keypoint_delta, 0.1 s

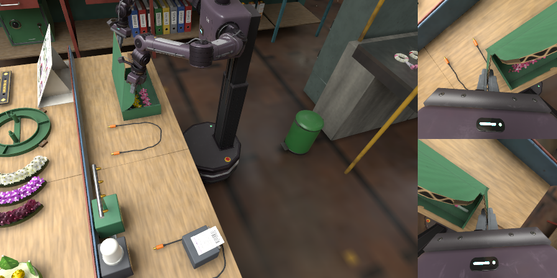R -442 961 1486, -23 96 -15, -85 -12 51, 2. L -294 960 1096, -28 96 -4, 28 12 95, 2. Base. Camera 1187, 7 76 64, 100 -9 0

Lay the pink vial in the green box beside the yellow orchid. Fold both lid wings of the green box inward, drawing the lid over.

R516505497484495499495497499 L510506512489496490497497497 B500500500
